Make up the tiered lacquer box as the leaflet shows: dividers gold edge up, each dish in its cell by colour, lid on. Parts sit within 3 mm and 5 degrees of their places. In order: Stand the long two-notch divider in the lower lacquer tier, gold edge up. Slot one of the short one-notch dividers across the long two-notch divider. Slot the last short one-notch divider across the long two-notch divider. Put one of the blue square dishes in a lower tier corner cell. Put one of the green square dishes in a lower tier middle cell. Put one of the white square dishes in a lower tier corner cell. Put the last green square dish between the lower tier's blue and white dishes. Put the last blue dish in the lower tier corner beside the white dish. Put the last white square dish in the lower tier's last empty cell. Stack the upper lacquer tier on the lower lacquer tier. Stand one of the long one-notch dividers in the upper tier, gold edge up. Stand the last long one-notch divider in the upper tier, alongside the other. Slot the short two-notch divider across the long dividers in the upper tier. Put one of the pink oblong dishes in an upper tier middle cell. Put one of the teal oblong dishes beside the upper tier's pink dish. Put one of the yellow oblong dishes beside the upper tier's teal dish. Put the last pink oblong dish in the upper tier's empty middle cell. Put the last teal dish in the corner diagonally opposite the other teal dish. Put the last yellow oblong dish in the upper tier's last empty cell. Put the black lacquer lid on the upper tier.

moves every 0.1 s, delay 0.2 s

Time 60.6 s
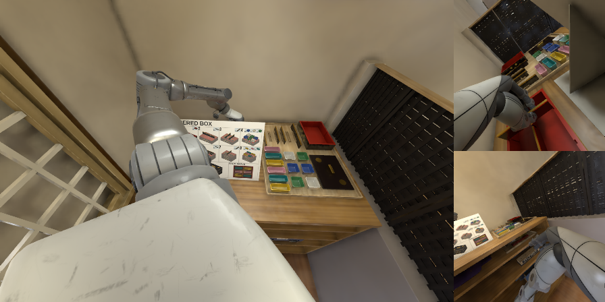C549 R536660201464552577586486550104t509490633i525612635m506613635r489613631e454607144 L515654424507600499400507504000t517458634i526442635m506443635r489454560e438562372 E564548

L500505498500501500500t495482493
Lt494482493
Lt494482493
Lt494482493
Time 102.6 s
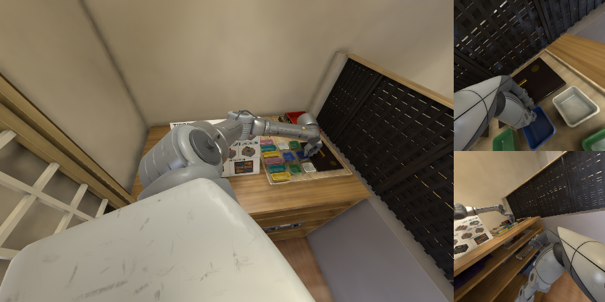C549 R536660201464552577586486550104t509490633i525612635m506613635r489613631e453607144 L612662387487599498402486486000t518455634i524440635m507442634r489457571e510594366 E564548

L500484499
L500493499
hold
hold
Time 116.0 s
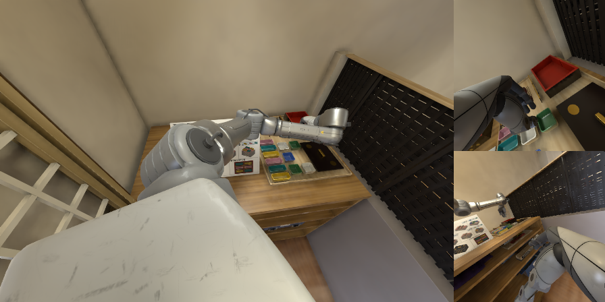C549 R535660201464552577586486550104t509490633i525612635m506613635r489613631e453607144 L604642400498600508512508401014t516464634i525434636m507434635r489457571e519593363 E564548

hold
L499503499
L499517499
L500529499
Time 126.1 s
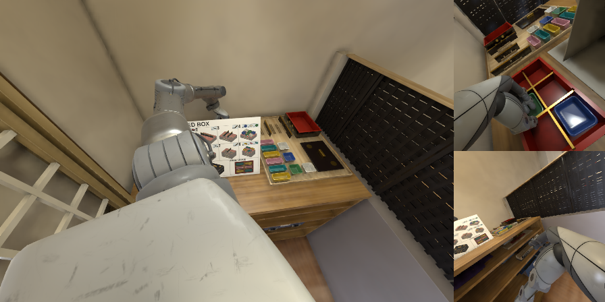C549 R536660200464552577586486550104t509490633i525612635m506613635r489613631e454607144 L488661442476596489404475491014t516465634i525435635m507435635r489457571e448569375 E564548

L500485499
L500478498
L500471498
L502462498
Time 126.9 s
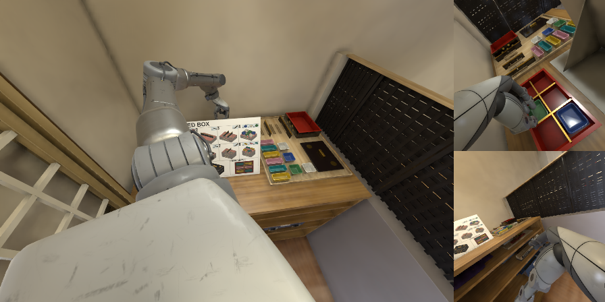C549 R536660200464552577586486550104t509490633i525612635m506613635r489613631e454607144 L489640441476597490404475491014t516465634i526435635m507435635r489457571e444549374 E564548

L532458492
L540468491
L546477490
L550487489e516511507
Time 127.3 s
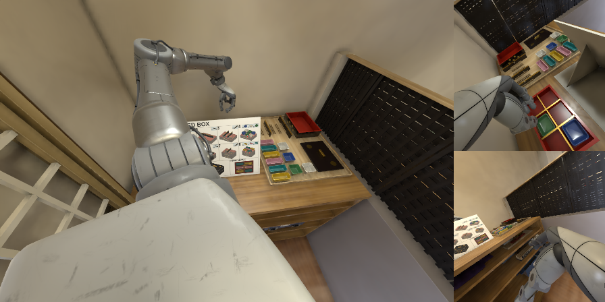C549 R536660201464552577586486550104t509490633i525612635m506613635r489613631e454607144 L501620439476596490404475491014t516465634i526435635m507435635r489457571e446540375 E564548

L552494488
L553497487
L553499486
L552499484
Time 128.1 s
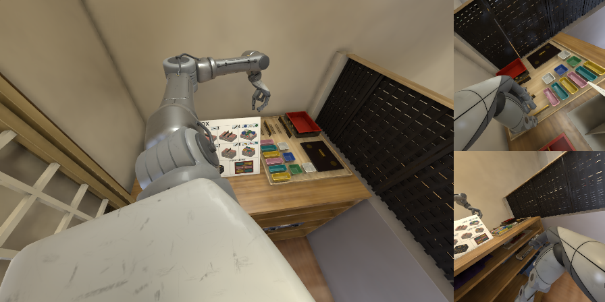C549 R536660200464552577586486550104t509490633i525612635m506613635r489613631e453607144 L546616427476596489404475491014t516465634i526435635m507435635r489457571e466556380 E564548

L544499470
L541499468501498499500
L538498466501494498500
L533498466501489497500e510504500
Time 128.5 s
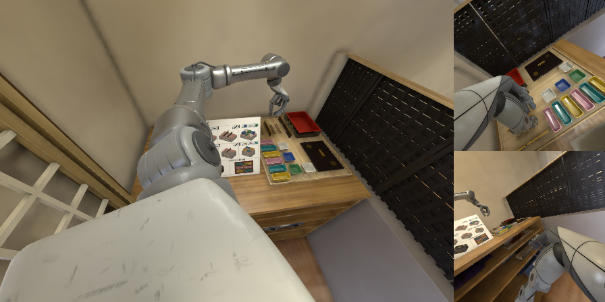C549 R536660201464552577586486550104t509490633i525612635m506613635r489613631e453607144 L566616415476596489404475491014t516465634i526435635m507435635r489457571e477561381 E564548

L528499468502484496500
L524499469502482496500
L522499469502482496500
L520499469502482496500
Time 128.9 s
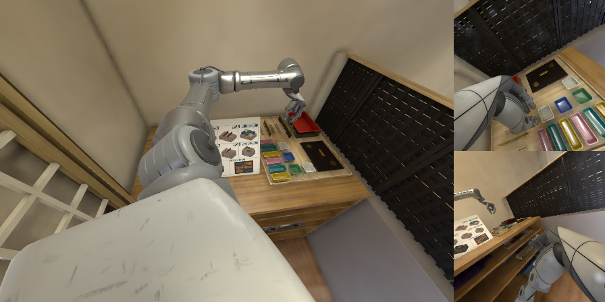C549 R536660201464552577586486550104t509490633i525612635m506613635r489613631e453607144 L580616401482597487406479472014t516465634i526435635m507435635r489457571e480564381 E564548

L519499469503482496500
L519499469503482497500
L518499470503482497500
L518500470503482497500
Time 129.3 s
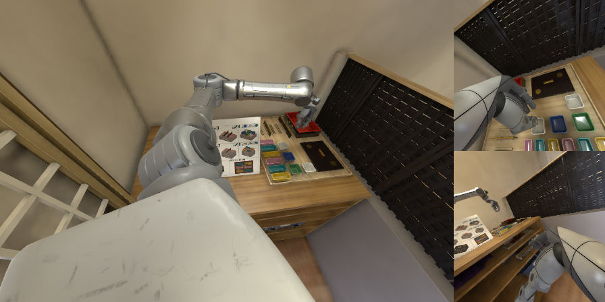C549 R536660201464552577586486550104t509490633i525612635m506613635r489613631e453607144 L590616388491599487417485446014t516465634i526435635m507435635r489457571e485569380 E564548

L518502470503482498500
L517504470504482499500
L517506471504482499500
L517509471504482499500
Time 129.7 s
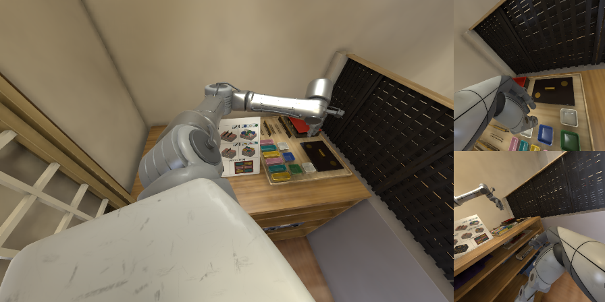C549 R536660201464552577586486550104t509490633i525612635m506613635r489613631e453607144 L598616376498599490434491425014t516465634i526435635m507435635r489457571e497577377 E564548

L516513472504482499500
L515519475504482499500
L513524479504482500500e532519480
L509528484504482500500
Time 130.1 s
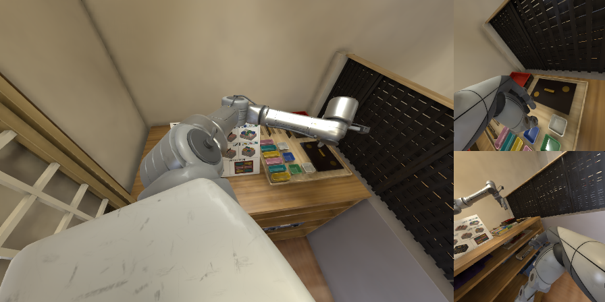C549 R536660201464552577586486550104t509490633i525612635m506613635r489613631e453607144 L605621364502600496458497409014t516465634i526435635m507435635r489457571e511587370 E564548

L505532489504482501500
L502536493504482501500
L500538497505483501500
L499537499505484501500e514518480
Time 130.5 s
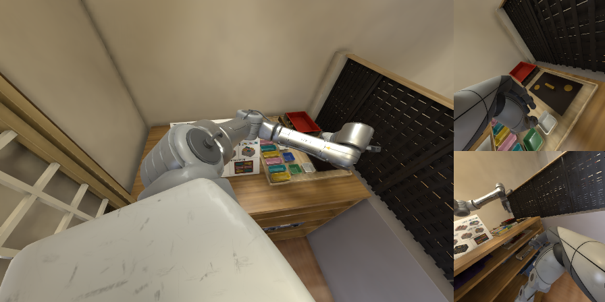C549 R536660201464552577586486550104t509490633i525612635m506613635r489613631e453607145 L609635359502600502484502401014t516465634i526435635m507435635r489457571e521596360 E564548

L500533499504485500500e513515482
L500519499502491500500
hold
L498499499
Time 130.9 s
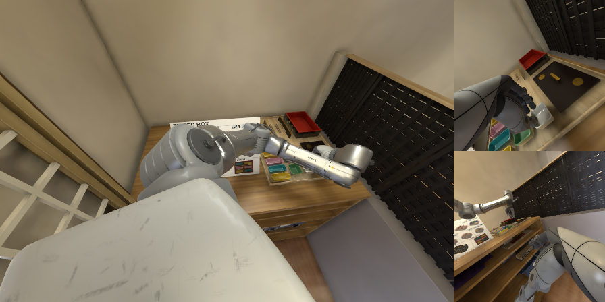C549 R536660201464552577586486550104t509490633i525612635m506613635r489613631e453607145 L609650359500600508507508401014t516465634i526435635m507435635r489457571e526602353 E564548

hold
hold
hold
L500499500
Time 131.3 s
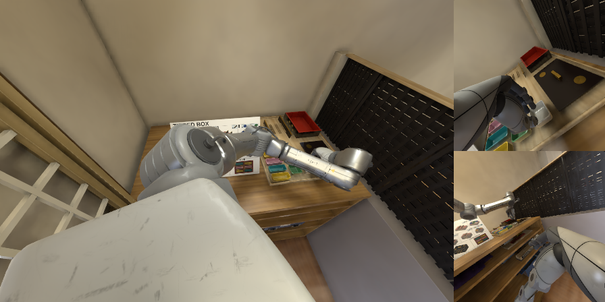C549 R536660201464552577586486550104t509490633i525612635m506613635r489613631e453607145 L609650358500600508508508401014t516465634i526435635m507435635r489457571e526603353 E564548

L500499501
hold
hold
hold
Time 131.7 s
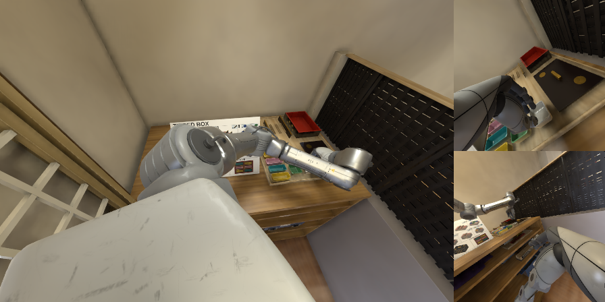C549 R536660201464552577586486550104t509490633i525612635m506613635r489613631e453607144 L609650359500600508508508401014t516465634i526435635m507435635r489457571e526602353 E564548

L499509499501497500500
L499518499501495500500
L500513499
hold
L499499499
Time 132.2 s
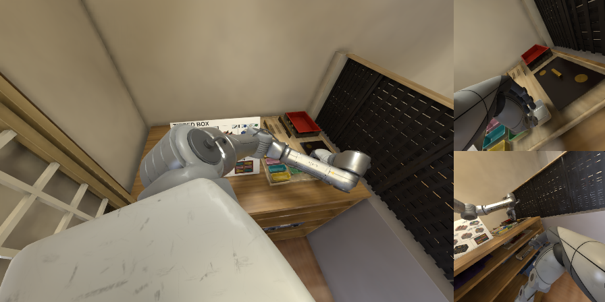C549 R536660201464552577586486550104t509490633i525612635m506613635r489613631e453607145 L609655359499600509512509401014t516465634i526435635m507435635r489457571e527604351 E564548

hold
hold
hold
L500510500500499500500
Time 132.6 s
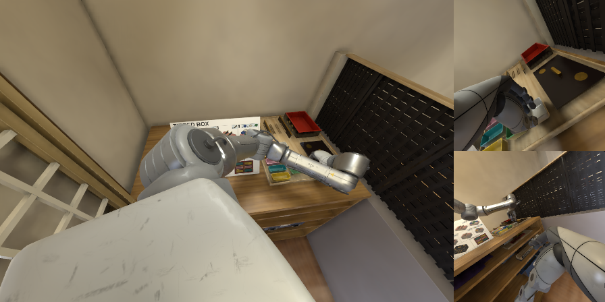C549 R536660201464552577586486550104t509490633i525612635m506613635r489613631e453607145 L609656359499600509512509401014t516465634i526435635m507435635r489457571e527605350 E564548

L500520500500498500500
L500521499
L500516499
L499508500
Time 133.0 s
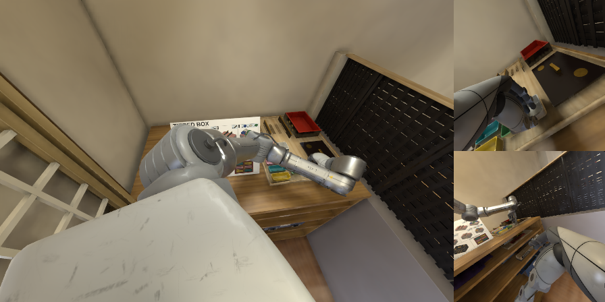C549 R536660201464552577586486550104t509490633i525612635m506613635r489613631e453607145 L609661359499600509514509401014t516465634i526435635m507435635r489457571e527607349 E564548

L499502499
hold
hold
Lt501493500i500503500m500504500
Li499505499m500506498
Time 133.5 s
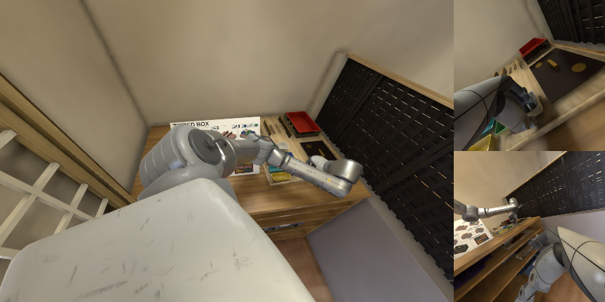C549 R536660201464552577586486550104t509490633i525612635m506613635r489613631e453607145 L609665359499600509514509401014t516465634i526435635m507435635r489457571e527608347 E564548

Lt501492499i499505499m499506498
Li499506498m499506497
Li499505499m499506498
Lt501496499i499505498m500506497
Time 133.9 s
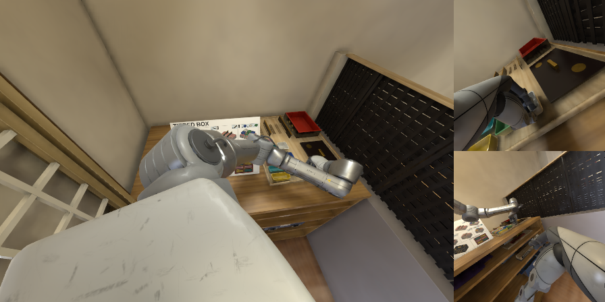C549 R536660201464552577586486550104t509490633i525612635m506613635r489613631e453607145 L609665359499600509514509401001t517458634i525440634m506441634r489457571e527608347 E564548

Lt501493498i499505498m500506497
Lt502491498i499506498m500507497
Lt502488496m500507496
Lt503486496i500506498
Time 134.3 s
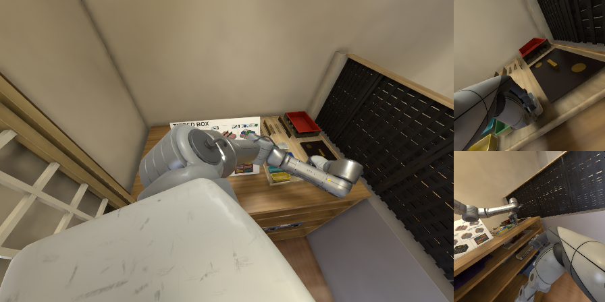C549 R536660201464552577586486550104t509490633i525612635m506613635r489613631e453607145 L609665359499600509514509401000t517458634i524442634m506444633r489457571e527608347 E564548

Lt503485495i500507497m500507496
hold
L499498500
L499492500e501495504
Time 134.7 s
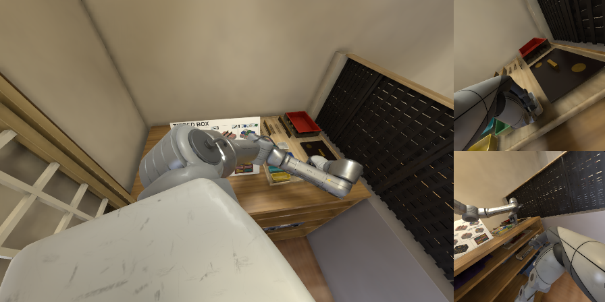C549 R536660201464552577586486550104t509490633i525612635m506613635r489613631e453607145 L609665359499600509514509401000t517458635i526443634m507444633r489457571e527608347 E564548

L499485499e501492506
L499480499
L499478500
L500485500
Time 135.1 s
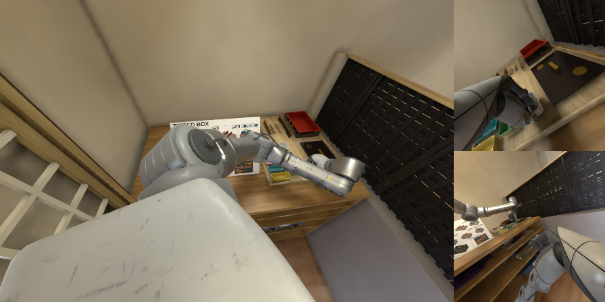C549 R536660201464552577586486550104t509490633i525612635m506613635r489613631e453607144 L609660359499600509514509401000t517458635i526443634m508444633r489457571e527606349 E564548

L500494499
hold
hold
L498486501500504500500
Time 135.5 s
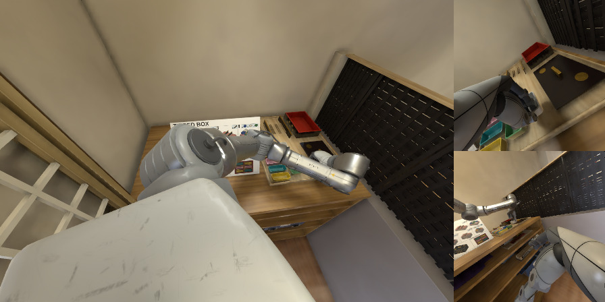C549 R536660201464552577586486550104t509490633i525612635m506613635r489613631e453607145 L609656359499600509514509401000t517458635i526443634m508444633r489457571e527605350 E564548

L495472504499507500500
L490464511498510500500t501497499i498505498m499503498
L484463518497513500500t501495498i497507497m499505497e474479530
L476468528496515500500t501493497m499507496e462476535
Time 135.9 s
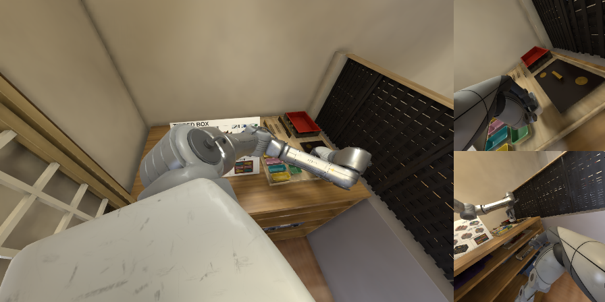C549 R535660201464552577586486550104t509490633i525612635m506613635r489613631e453607145 L607647361500600507504507400000t517458635i526443634m507444633r489457571e523601356 E564548

L470476536496516500500t502489496i498507497m499507496e451475535
L466484540496517500500t503486495i498507497e445474532
L465490541496518500500t503484495
L465495542496518500500
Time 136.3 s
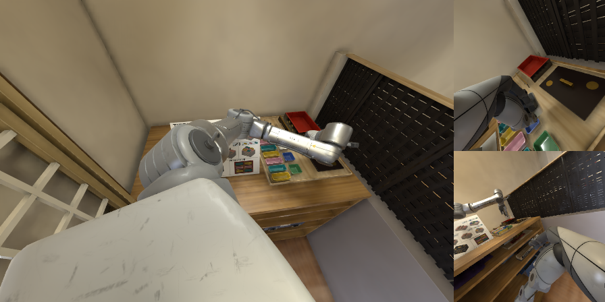C549 R536660201464552577586486550104t509490633i525612635m506613635r489613631e453607144 L596636375501600502480502402000t517459634i524444633m507445632r489457571e504590370 E564548

L464497541496518501500
L462498538496518501500
L461498536496518501500e449466509
L460498534496518501500e454463506
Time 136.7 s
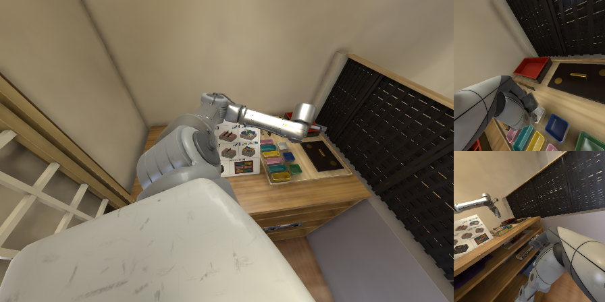C549 R536660201464552577586486550104t509490633i525612635m506613635r489613631e453607144 L581635393499600496454496411000t517458634i523444634m507445632r489457571e480579378 E564548

L458498532496518501500
L456499529496518501500
L455499526497518502500
L453498524497518502500
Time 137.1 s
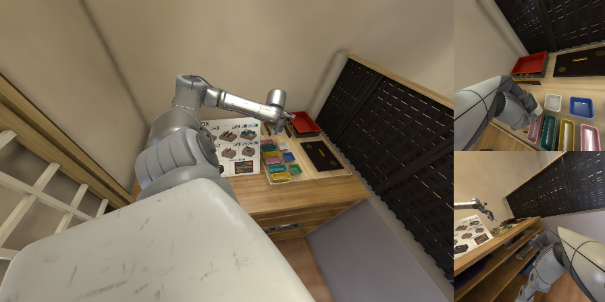C549 R536660201464552577586486550104t509490633i525612635m506613635r489613631e453607144 L563635407494599491432489428000t517458634i523444634m507445632r489457571e462563379 E564548

L451498522497518502500
L450498520497518503500
L449499517497518503500
L448500516497517503500
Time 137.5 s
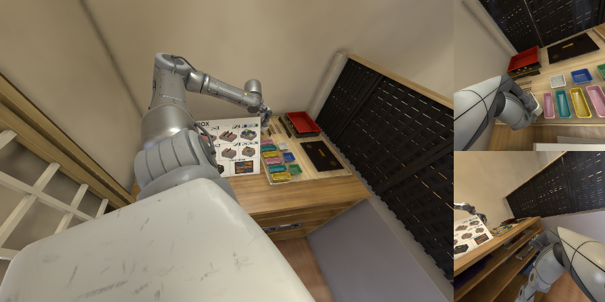C549 R536660201464552577586486550104t509490633i525612635m506613635r489613631e454607144 L542635417488599489415484450000t517458634i523444634m507445632r489457571e451547377 E564548

L448501515498517504500
L451504514498516504500
L455508512498515504500
L466515509499513503500
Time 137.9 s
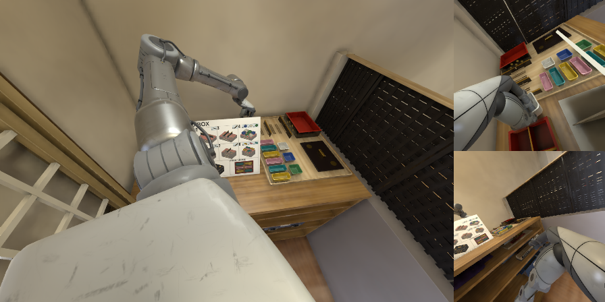C549 R536660201464552577586486550104t509490633i525612635m506613635r489613631e454607144 L519636424481598491406479474000t517458634i523444634m507445632r489457571e447539375 E564548

L477522506499510503500
L488525502499507503500
L497522499499505502500
L501513498
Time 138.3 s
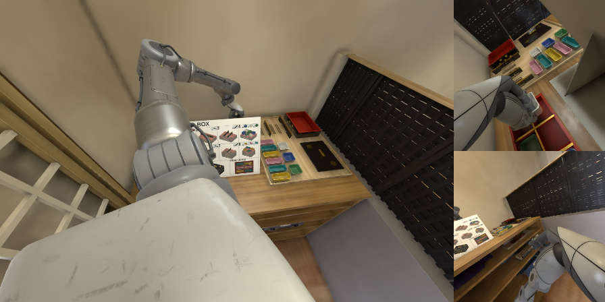C549 R536660200464552577586486550104t509490633i525612635m506613635r489613631e454607144 L508645428476597493404475490000t517458634i523444634m507445632r489457571e447545375 E564548

hold
hold
hold
hold
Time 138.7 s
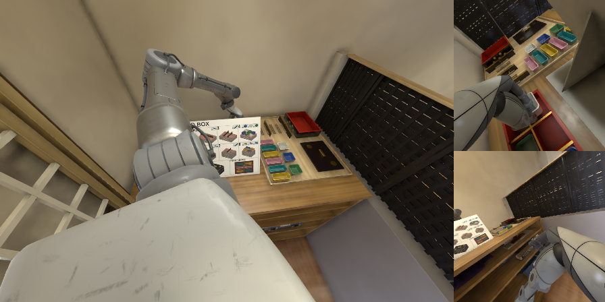C549 R536660200464552577586486550104t509490633i525612635m506613635r489613631e454607144 L508649427475597493404474492000t517458634i523444634m507445632r489457571e447548376 E564548

hold
L500500499498502500500
L500503497496503499500
L500508497
L500514498499501500500
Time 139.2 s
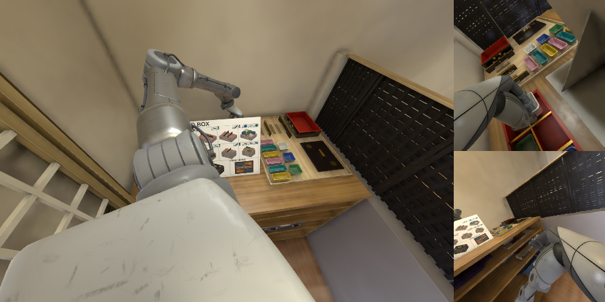C549 R536660201464552577586486550104t509490633i525612635m506613635r489613631e454607144 L508649427475596491403474495000t517458634i523444634m507445632r489457571e448550376 E564548

L500518499
L500519499
L500517499
L500513499e505508501
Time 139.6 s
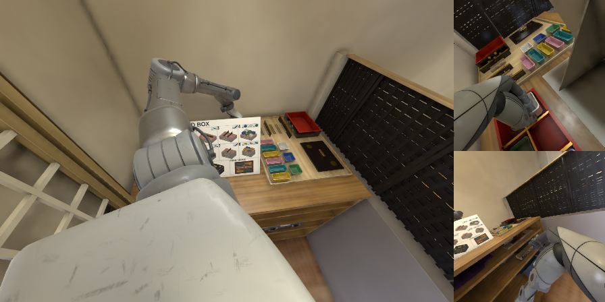C549 R536660200464552577586486550104t509490633i525612635m506613635r489613631e454607144 L508656427475596490403475497000t517458634i523444634m507445632r489457571e449557376 E564548

L500506498e504502501
Le502501501
L500501499t502487496i500505498m499502500
Li500507497m499502499
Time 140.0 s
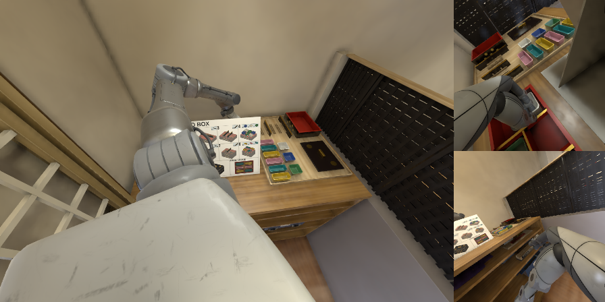C549 R536660201464552577586486550104t509490633i525612635m506613635r489613631e454607144 L508661427475596490403475496000t517459634i523444634m507445632r489457571e451559377 E564548

Lt500499499i500497500m500497501
Lt500503499i499496500m501496500
hold
Lt500503498i499496500m501496500
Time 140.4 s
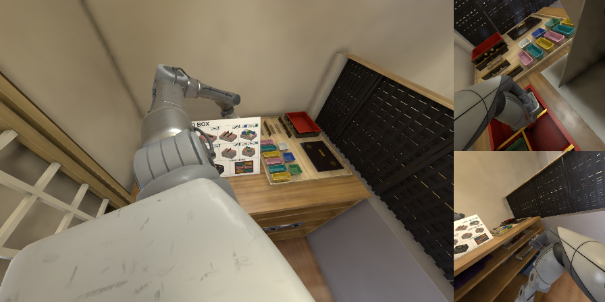C549 R536660201464552577586486550104t509490633i525612635m506613635r489613631e454607144 L509661427475596490403475496001t517459634i524442634m506443633r489457571e451559377 E564548

Lt499505499i500495501m501495501
Lt499508500i500495501m500496501
Lt498510502
Lt499503502i501499501
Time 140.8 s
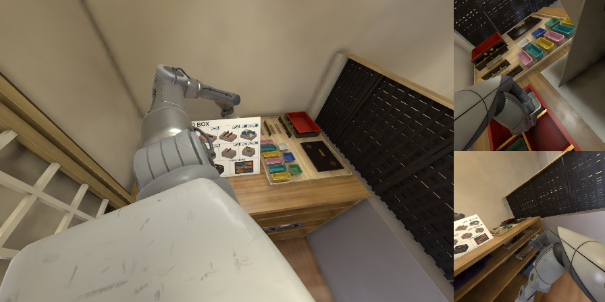C549 R536660201464552577586486550104t509490633i525612635m506613635r489613631e454607144 L508661427475596490403475497011t516463632i523436634m508437633r489457571e451559377 E564548

Lt500499501m500499501
Lt501496500i501500500
Li501500500m499499501
Li501500500
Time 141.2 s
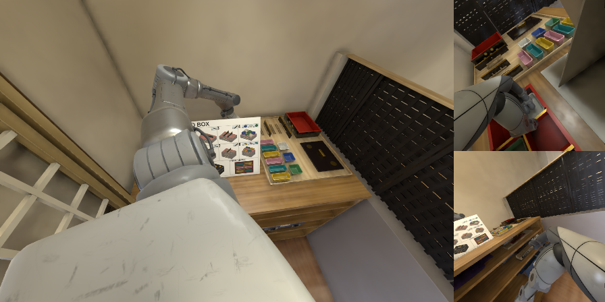C549 R536660200464552577586486550104t509490633i525612635m506613635r489613631e454607144 L509661427475596490403475496017t515468634i524434636m507435634r489457571e451559377 E564548

Lt500499500
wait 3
L500498498
hold
hold
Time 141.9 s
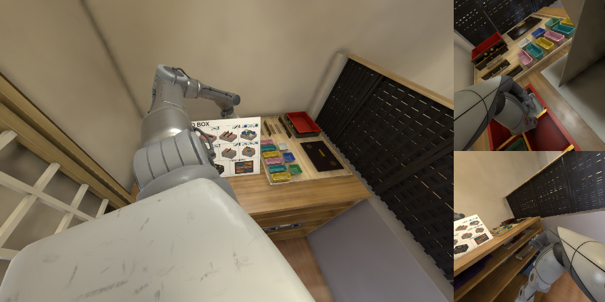C549 R536660200464552577586486550104t509490633i525612635m506613635r489613631e454607144 L509661427475596490403475496015t516466634i525434635m506435635r489457571e451559377 E564548

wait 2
Le505495502
Le508490503
Le510490504
Le511490504
